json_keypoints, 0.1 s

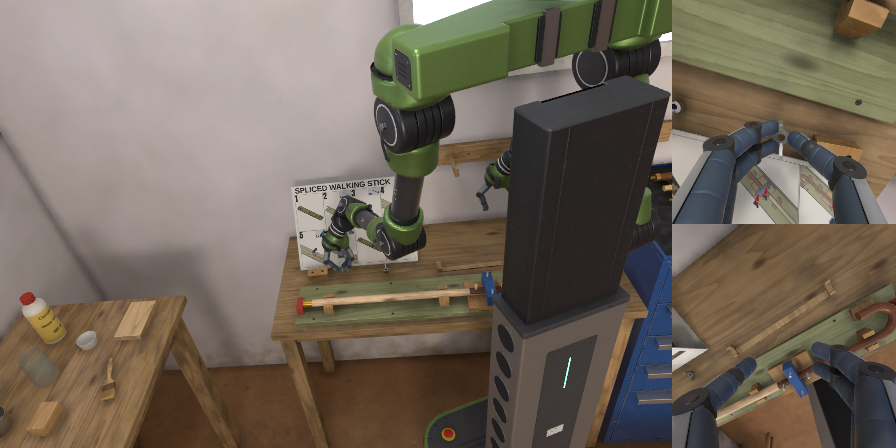R 353 -151 237, 0 0 -100, -71 -71 0, 60, tips 0 -39 145, 12 38 147, -12 38 147. L 519 339 59, 0 0 -100, 15 99 0, 8, tips 0 13 145, 12 -13 146, -12 -13 147. Base. Camera -717 556 1171, 79 -15 -60, -29 -95 -15
{"right": {"points": [353.6, -151.4, 356.5, 381.4, -123.4, 236.4, 325.0, -179.5, 236.6], "thumb": [0.0, -38.8, 145.3], "index": [11.5, 37.7, 146.7], "middle": [-11.5, 37.9, 146.6]}, "left": {"points": [519.3, 338.8, 179.1, 521.3, 353.0, 59.1, 517.0, 325.0, 59.0], "thumb": [0.0, 12.6, 145.5], "index": [11.5, -13.3, 146.5], "middle": [-11.5, -12.5, 146.5]}, "base": [0.0, 0.0, 0.000]}

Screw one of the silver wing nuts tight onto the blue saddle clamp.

{"right": {"points": [353.1, -151.6, 356.6, 380.9, -123.7, 236.5, 324.7, -179.8, 236.7], "index": [11.5, 38.0, 146.7]}, "left": {"points": [493.4, 298.9, 197.3, 495.4, 308.9, 77.4, 491.0, 289.4, 77.3], "thumb": [0.0, 6.9, 143.5], "index": [11.5, -8.4, 144.7], "middle": [-11.5, -8.2, 145.1]}, "base": [0.0, 0.1, 0.000]}
